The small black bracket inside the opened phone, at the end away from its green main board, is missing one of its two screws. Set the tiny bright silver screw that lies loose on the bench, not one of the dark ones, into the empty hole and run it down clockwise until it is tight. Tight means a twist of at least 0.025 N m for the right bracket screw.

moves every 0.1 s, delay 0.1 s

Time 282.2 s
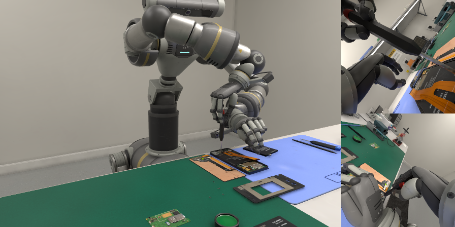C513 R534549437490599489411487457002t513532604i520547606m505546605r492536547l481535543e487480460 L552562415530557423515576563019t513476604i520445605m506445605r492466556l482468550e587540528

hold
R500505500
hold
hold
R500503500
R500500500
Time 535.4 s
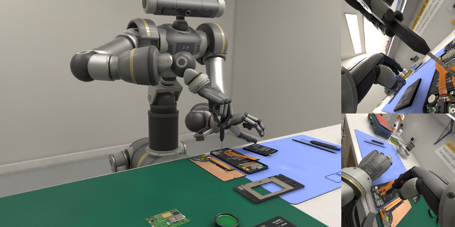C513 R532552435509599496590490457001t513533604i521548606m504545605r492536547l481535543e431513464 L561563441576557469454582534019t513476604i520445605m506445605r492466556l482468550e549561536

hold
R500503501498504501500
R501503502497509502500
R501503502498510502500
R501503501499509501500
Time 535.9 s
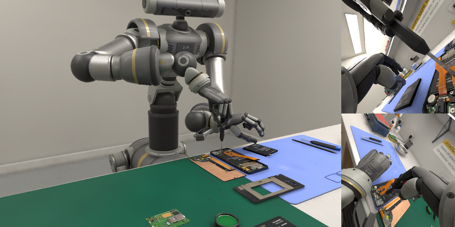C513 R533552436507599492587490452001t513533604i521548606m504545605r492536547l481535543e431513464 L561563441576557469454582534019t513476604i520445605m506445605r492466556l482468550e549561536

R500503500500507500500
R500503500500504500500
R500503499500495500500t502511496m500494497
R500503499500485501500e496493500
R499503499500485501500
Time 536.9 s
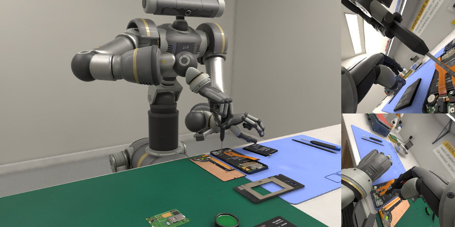C513 R533552436507599491587490452000t513533604i521547606m504545605r492536547l481535543e431513463 L561564441576557469453582534019t513476604i520445605m506445605r492466556l482468550e549561536

hold
R499503500500504501500t500511496m501496498
R499503500500508501500
R500503500499510501500
R500503501499511501500
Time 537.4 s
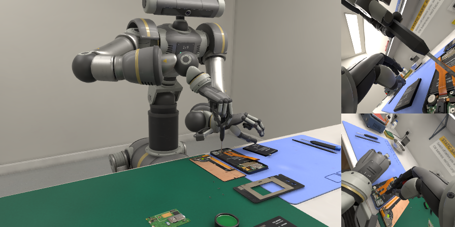C513 R533552436506599490583490445001t513533604i521547606m505546605r492536547l481535543e432514463 L561563441576557469453582534019t513476604i520445605m506445605r492466556l482468550e549561536

R500503501500511500500t501511496m500494497
R500503500500510500500
R500503500500508500500
R500503500500505500500
R500503500500494501500
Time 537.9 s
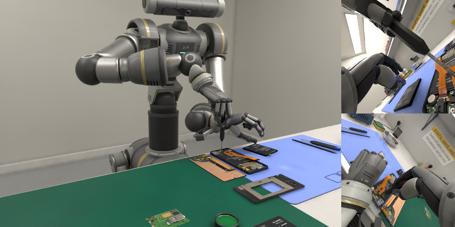C513 R533552436504599488572489431001t513533604i522547606m505546605r492536547l481535543e435516463 L561563441576557469453582534019t513476604i520445605m506445605r492466556l482468550e549561536

R500503500500482501500
R499503499500483500500e491492501
R499503499500491500500
R500503500500502500500
R500503500501510500500
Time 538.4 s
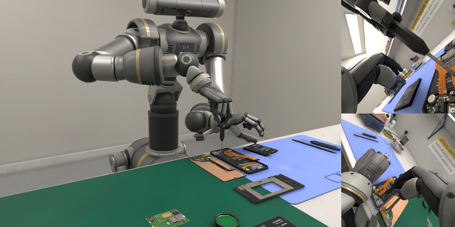C513 R533552436506599488583489446001t514533604i522548606m505546605r492536547l481535543e432513463 L561563441576557469454582534019t513476604i520445605m506445605r492466556l482468550e549561536

R500502500501509500500
hold
hold
R500503500500501501500
R500503500500503501500
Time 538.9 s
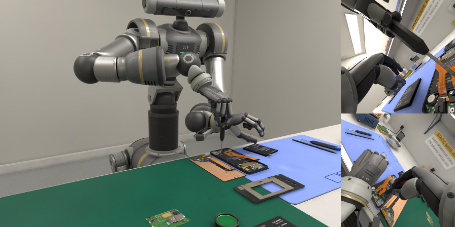C513 R533552436505599488577489438001t514533604i522548606m505546605r492536547l481535543e433514463 L561563441576557469454582534019t513476604i520445605m506445605r492466556l482468550e549561536

R500503500500506501500
R500503500500509500500
R500503500500509500500
hold
R500503500500493501500
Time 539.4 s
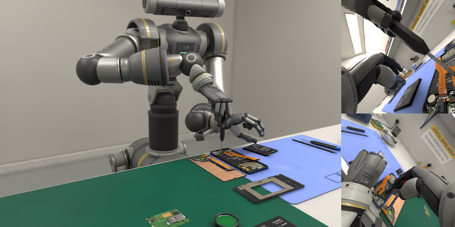C513 R533552436504599488570489429001t514533604i522548606m505546605r492536547l481535543e435516463 L561563441576557469453582534019t513476604i520445605m506445605r492466556l482468550e549561536

R499503499500483501500
R499503499500483500500
R499503499500490500500
R500503500500502500500
R500503500501511500500
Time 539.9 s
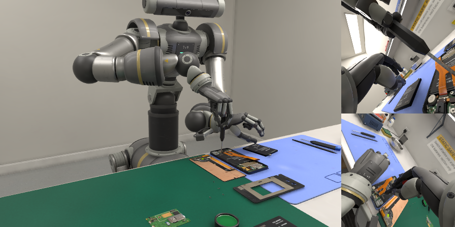C513 R533552436506599488582489444001t514533604i522548606m505545605r492536547l481535543e432514463 L561563441576557469454582534019t513476604i520445605m506445605r492466556l482468550e549561536

R500502500501509500500
Rt499511496
hold
hold
R500503500501497501500e499496499
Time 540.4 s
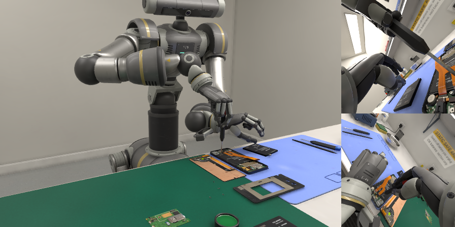C513 R533552436505599488576489436001t514533604i522548606m505546605r492536547l481535543e434515463 L561564441576557469454582534019t513476604i520445605m506445605r492466556l482468550e549561536

R500503499501496500500
R499503499501501500500
R499503500501506500500
R500503500500508500500
hold
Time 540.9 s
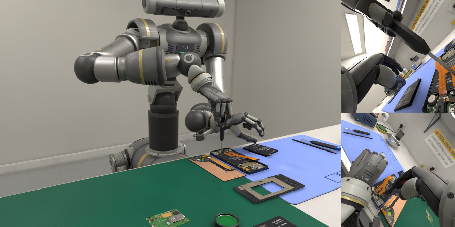C513 R533552436505599489575489435001t514533604i522548606m505546605r492536547l481535543e434514463 L561563441576557469453582534019t513476604i520445605m506445605r492466556l482468550e549561536

R500503500500493501500
R500503500501482501500
R499503499501483500500
R499503499500491500500
R500503500500502500500
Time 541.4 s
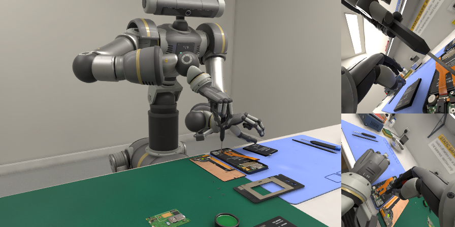C513 R533552436506599490583489446001t514533604i522548606m505545605r492536547l481535543e432513463 L561563441576557469454582534019t513476604i520445605m506445605r492466556l482468550e549561536

R500502500500510500500
R500502500500509500500
hold
hold
R499503500501502500500
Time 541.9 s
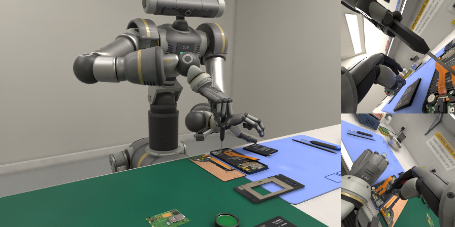C513 R533552436506599489579489439001t513533604i522548606m505546605r492536547l481535543e433514463 L561564441576557469454582534019t513476604i520445605m506445605r492466556l482468550e549561536

R499503500501504500500t498511496m499495498
R500503500501506500500
R500503500500508500500
R500503500500509500500e505500499
Rt502511496m500494497
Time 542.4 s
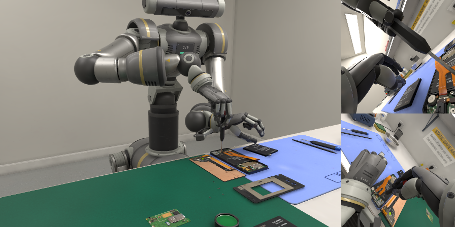C513 R533552436505599489573489433001t512533604i521547606m504546605r492536547l481535543e434515463 L561563441576557469453582534019t513476604i520445605m506445605r492466556l482468550e549561536

R500503500500493501500
R499503500500482501500
R499502499500484500500
R499502499500491500500
R500502499500502501500
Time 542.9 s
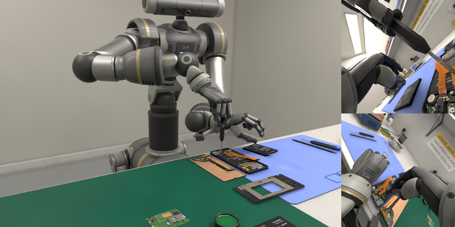C513 R533552436507599490581489443000t513533604i521547606m504545605r492536547l481535543e432513463 L561563441576557469454582534019t513476604i520445605m506445605r492466556l482468550e549561536

R500502499500510500500
R500502500501509500500
hold
hold
R501503500500501501500
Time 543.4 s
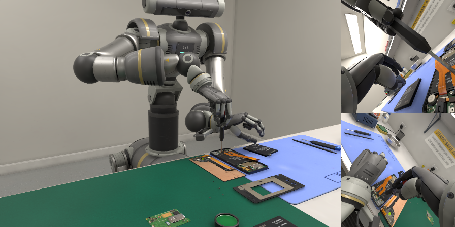C513 R532552436506599490577489437001t513533604i521547606m504545605r492536547l481535543e433514463 L561563441576557469454582534019t513476604i520445605m506445605r492466556l482468550e549561536

R502503500501503501500
R501503500501506501500
R500503500501508501500
R500503500500508501500
R500503500500505500500
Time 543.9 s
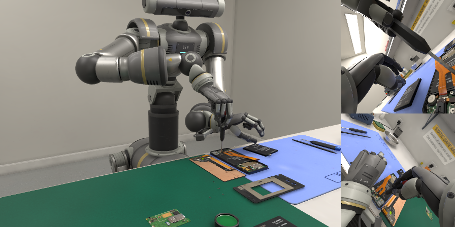C513 R533552436504599490572490431001t513533604i521547606m504546605r492536547l481535543e435515463 L561563441576557469454582534019t513476604i520445605m506445605r492466556l482468550e549561536

R500503500500494500500
R499502499500483501500
R499502499500483501500
R499503499501491500500
R500503500501502500500
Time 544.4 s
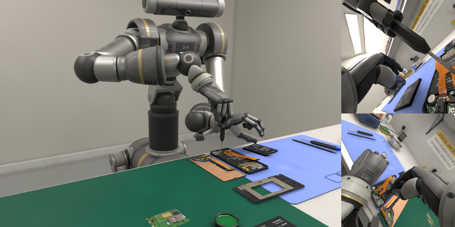C513 R533552436505599490580490441001t513533604i521547606m504545605r492536547l481535543e433514463 L561563441576557469454582534019t513476604i520445605m506445605r492466556l482468550e549561536

R500502500500510500500e504500498
R500502500500509500500
R500502500
hold
hold
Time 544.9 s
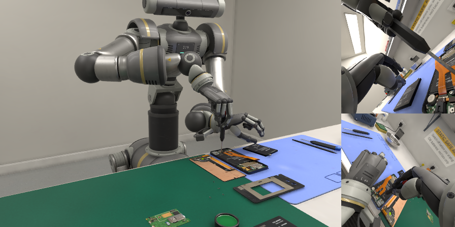C513 R533552436505599490575490435001t513533604i521547606m504545605r492536547l481535543e434514463 L561563441576557469453582534019t513476604i520445605m506445605r492466556l482468550e549561536

hold
R500503500501498500500
R500503500501497500500
R499503499501502501500
R499503499501507501500
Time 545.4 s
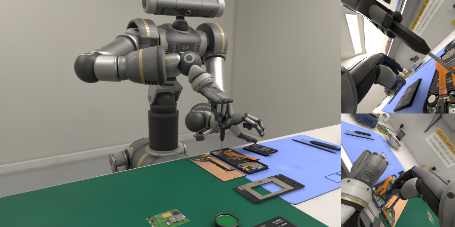C513 R533552436505599491576491436000t513533604i521547606m504545605r492536547l481535543e434514463 L561563441576557469454582534019t513476604i520445605m506445605r492466556l482468550e549561536

R500503500500508500500
R500502500500505500500
R500502500500493500500
R500503499500482500500
R499502499500483500500
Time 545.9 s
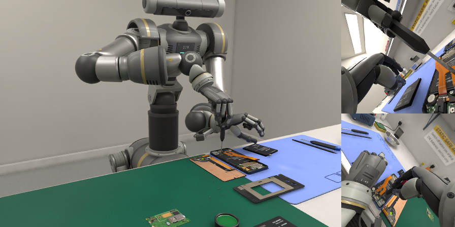C513 R533552436505600491576491436000t513533604i521547606m504545605r492536547l481535543e434514463 L561564441576557469453582534019t513476604i520445605m506445605r492466556l482468550e549561536

R499502499500491501500
R500503500500502501500
R500502500500510500500
R500502500501509500500
hold
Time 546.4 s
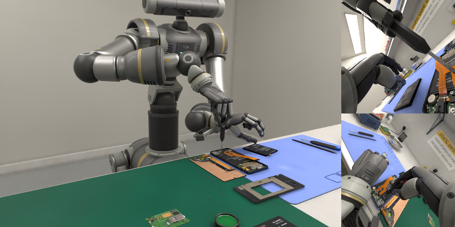C513 R533552436505600491578491438001t513533604i521548606m504545605r492536547l481535543e433514463 L561563441576557469454582534019t513476604i520445605m506445605r492466556l482468550e549561536

R500502500500501500500
hold
hold
R500500500t500511496
R500499500
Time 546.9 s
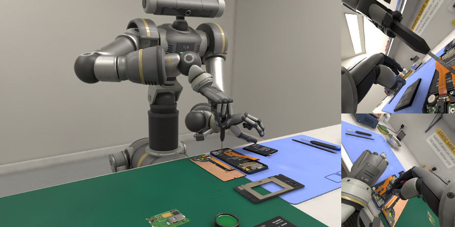C513 R533552436505600491577491437001t513533604i521548606m504545605r492536547l481535543e434514463 L561563441576557469453582534019t513476604i520445605m506445605r492466556l482468550e549561536

R500498500
R500497500500497500500
R499498500500485501500
R499500499500473501500e492489500
R499501499501467500500
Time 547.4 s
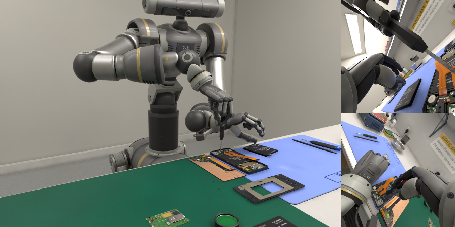C513 R533551436505600492586492449001t513533604i521548606m504545605r492536547l481535543e433513463 L561563441576557469454582534019t513476604i520445605m506445605r492466556l482468550e549561536

R500499499500465500500
R500499499500465500500
R501499499500465500500
R501501499500464500500
R501501500501464500500
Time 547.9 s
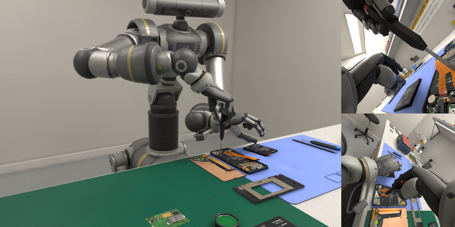C513 R533551435508600497599492510001t513533604i521548606m504545605r492536547l481535543e434510462 L561563441576557469454582534019t513476604i520445605m506445605r492466556l482468550e549561536

R500500500501464500500
R500500499500465500500
R501500499499465500500
R501500499500465500500e537495494
R501501500500465501500
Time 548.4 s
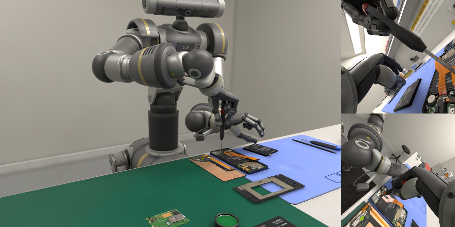C513 R533551435508600504572492569001t513533604i521548606m504545605r492536547l481535543e449513458 L561563441576557469454582534019t513476604i520445605m506445605r492466556l482468550e549561536

R501500500500465501500
R501501500500465501500t499511496m501496498
R501500499500465500500
R501501500500465500500e539489502
R501500500500467501500e535484502
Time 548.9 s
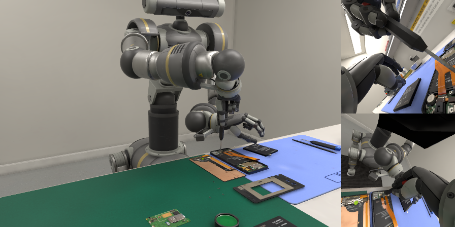C513 R533551435503600508515491598001t513533604i521548606m505546605r492536547l481535543e470510457 L561564441576557469453582534019t513476604i520445605m506445605r492466556l482468550e549561536

R501500500499479501500
hold
R499500500
hold
hold
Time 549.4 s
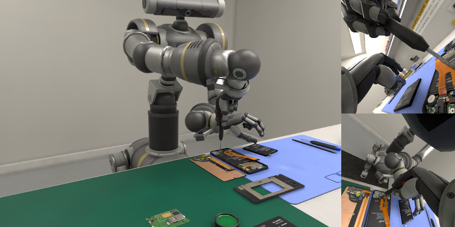C513 R533551435500600508490492599001t513533604i522548606m505546605r492536547l481535543e480505457 L561563441576557469454582534019t513476604i520445605m506445605r492466556l482468550e549561536

hold
R500500500
hold
R500500500501500499500
R499501499502500498500
R499501499502500497500
R499501499502500497500
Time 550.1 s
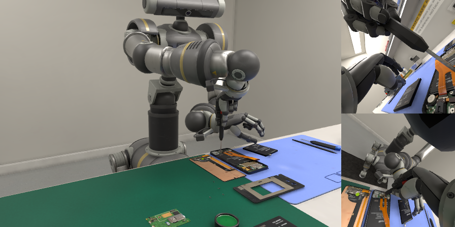C513 R533551435502600510490491599001t513533604i522548606m505546605r492536547l481535543e479506457 L561564441576557469454582534019t513476604i520445605m506445605r492466556l482468550e549561536

R499501499502500498500
hold
hold
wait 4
R501500501
hold
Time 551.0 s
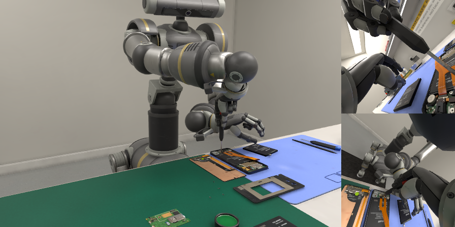C513 R533552435505599512490489599001t513533604i522548606m505546605r492536547l481535543e479506457 L561564441576557469453582534019t513476604i520445605m506445605r492466556l482468550e549561536

R500500500
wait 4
Rt500511495m500494497
hold
hold
hold
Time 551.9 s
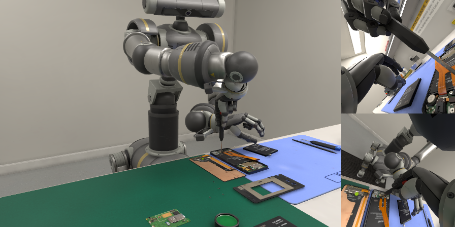C513 R533552435505599512490489599001t513533604i522548606m505546605r492536547l481535543e479506457 L561564441576557469453582534019t513476604i520445605m506445605r492466556l482468550e549561536

R500501500
R500502500
R500503500
R499503500
hold
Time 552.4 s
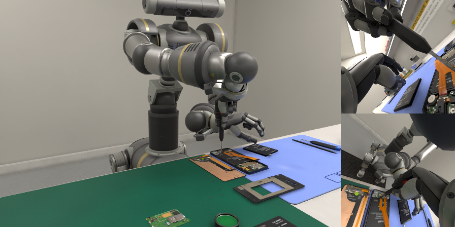C513 R533552435505599512490489599001t513533603i522547606m505546605r492536547l481535543e479507458 L561563441576557469454582534019t513476604i520445605m506445605r492466556l482468550e549561536

hold
hold
R500500500
R500499500
R500498499501500500500
R501498500502500500500
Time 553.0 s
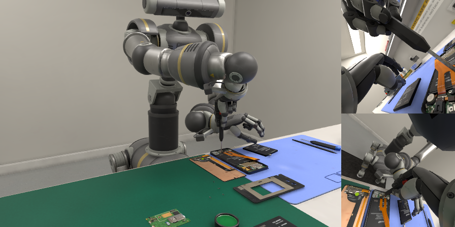C513 R533552435505599512490489599001t513533603i522548606m505546605r492536547l481535543e479507457 L561564441576557469453582534019t513476604i520445605m506445605r492466556l482468550e549562536

R501499500502500500500
R500500500502500501500t501511496i497492497m499494497e507496502
R500500499502500501500e506496502
hold
hold
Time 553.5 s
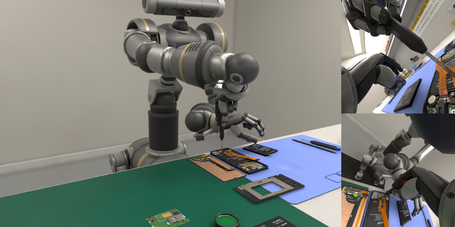C513 R533551435504599515490485598001t513533603i521548606m504545605r492536547l481535543e482505458 L561563441576557469453582534019t513476604i520445605m506445605r492466556l482468550e549561536

R500500500
hold
hold
hold
R499501500
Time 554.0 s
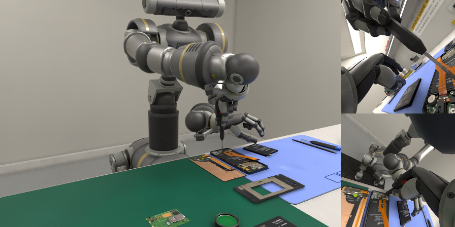C513 R533551435504599515490485598001t513533603i521548606m504545605r492536547l481535543e482506458 L561563441576557469453582534019t513476604i520445605m506445605r492466556l482468550e549561536

R498500500
hold
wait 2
R499501500
hold
R499500499
